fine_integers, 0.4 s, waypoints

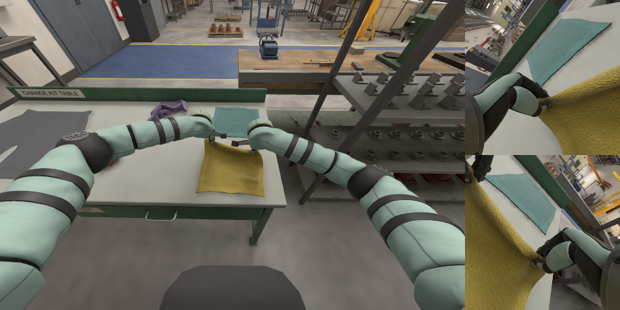R 577 -89 275, 0 0 -100, 98 -19 0, 3, tips 15 28 105, 18 44 106, 4 44 106. L 646 94 259, 0 0 -100, -100 0 0, 0, tips 14 -35 103, 19 -46 105, 6 -45 104. Base. Head 0 42. Camera 142 0 752, 65 0 -76, 0 -100 0
57703,-8893,27479,24265,19946,-90,315,1463,2792,10470,1787,4365,10592,445,4369,10593,64560,9444,25889,22228,-22199,18,0,1361,-3507,10302,1891,-4566,10488,560,-4511,10438,0,0,0,11,7313

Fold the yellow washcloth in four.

60851,-9589,27444,23281,21033,-28,0,1846,6708,8184,1476,1612,8981,407,2859,9689,65049,9605,26104,22298,-22238,103,0,1823,-6772,8240,1539,-2174,9089,454,-3357,9801,-20,-92,-1,-16,7314
